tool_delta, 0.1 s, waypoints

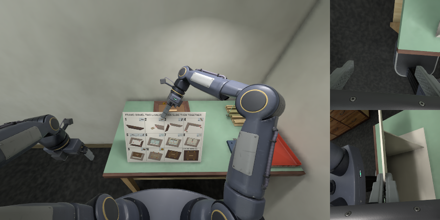R -8 462 411, -50 75 -43, 0 50 87, 3. L -385 531 223, 0 100 0, 100 0 0, 110. Base. Head 0 46. Camera 1573, 0 72 70, 100 0 0

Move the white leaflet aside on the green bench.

R513488481499500501497 L500500500500500500500 B500501500 E501500
